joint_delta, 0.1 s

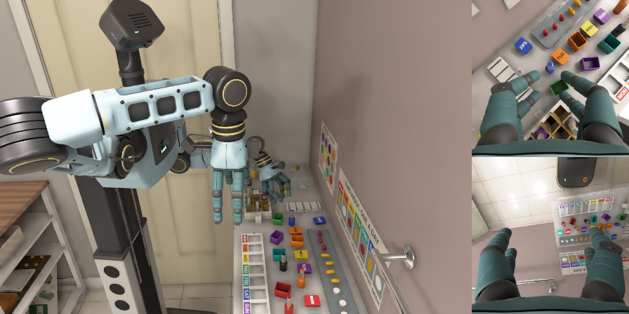R joints -2 122 23 118 -53 91 126, 364 -305 456, 0 0 -100, 0 100 0, 112, tips 19 -66 131, 19 66 131, -19 66 131, -19 -66 131. L joints -10 5 6 116 28 -79 50, 451 208 106, 46 -34 -82, -61 -79 -1, 29, tips 18 23 131, 19 -22 131, -19 -23 131, -19 22 131. Torso joints 865. Base. Camera 467 -841 831, -15 87 -46, 99 14 -5

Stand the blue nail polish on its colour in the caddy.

L587475448411451520527500i500500500m500501500r500500500 B500500500
